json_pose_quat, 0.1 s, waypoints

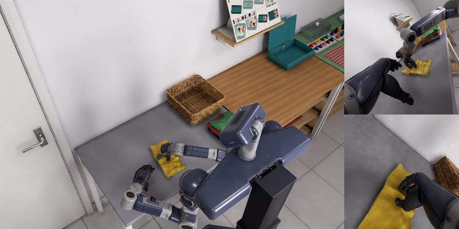R 537 33 816, 2 0 -100, 99 -16 2, 29, tips 15 28 124, 21 72 125, 4 73 125, -12 67 121, -28 70 110. L 406 234 935, 28 -42 -86, -50 71 -50, 96, tips 15 9 124, 21 -103 125, 4 -103 126, -12 -104 122, -27 -100 104. Base. Camera -398 676 2389, 55 -41 -73, -60 -80 0
{"right": {"position": [0.537, 0.033, 0.816], "rotation": [0.007, 0.760, 0.650, 0.006], "gripper": 0.029, "thumb": [0.015, 0.028, 0.124], "index": [0.021, 0.072, 0.125], "middle": [0.004, 0.073, 0.125], "ring": [-0.012, 0.067, 0.121], "little": [-0.028, 0.070, 0.110]}, "left": {"position": [0.406, 0.234, 0.935], "rotation": [0.076, -0.290, 0.921, -0.250], "gripper": 0.096, "thumb": [0.015, 0.009, 0.124], "index": [0.021, -0.103, 0.125], "middle": [0.004, -0.103, 0.126], "ring": [-0.012, -0.104, 0.122], "little": [-0.027, -0.100, 0.104]}, "base": [0.000, 0.000, 0.000]}

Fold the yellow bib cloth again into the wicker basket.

{"right": {"position": [0.536, 0.032, 0.814], "rotation": [0.009, 0.759, 0.651, 0.008], "gripper": 0.030, "index": [0.021, 0.071, 0.125], "ring": [-0.012, 0.068, 0.121], "little": [-0.028, 0.071, 0.109]}, "left": {"ring": [-0.012, -0.103, 0.122], "little": [-0.028, -0.102, 0.104]}, "base": [0.000, 0.001, 0.000]}
